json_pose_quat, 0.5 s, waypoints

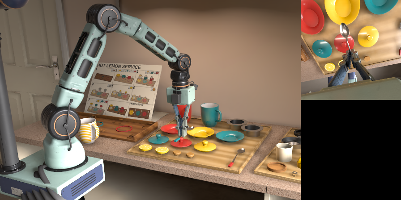R 453 -226 880, 0 0 -100, 1 -100 0, 4. Base. Camera -829 -866 1411, 82 50 -27, 50 -86 -6
{"arm": {"position": [0.453, -0.226, 0.880], "rotation": [0.000, 1.000, 0.007, -0.002], "gripper": 0.004}, "base": [0.000, 0.000, 0.000]}

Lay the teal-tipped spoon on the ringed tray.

{"arm": {"position": [0.488, -0.032, 0.886], "rotation": [0.000, 1.000, 0.003, -0.006], "gripper": 0.000}}
